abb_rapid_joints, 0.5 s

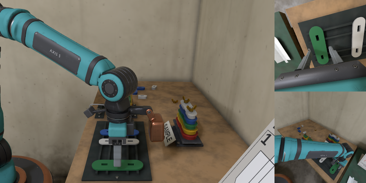R joints 17 7 103 0 70 -29, 685 -188 50, 0 0 -100, -21 98 0, 57. Camera 830 -779 465, -15 93 -33, 99 17 3
MoveAbsJ [16.8,7.2,103.1,0.0,69.7,-28.8], vmax, fine, tool0;
g_MoveTo 56.5;

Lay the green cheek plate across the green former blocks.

MoveAbsJ [16.8,7.9,105.0,0.0,67.1,-28.8], vmax, fine, tool0;
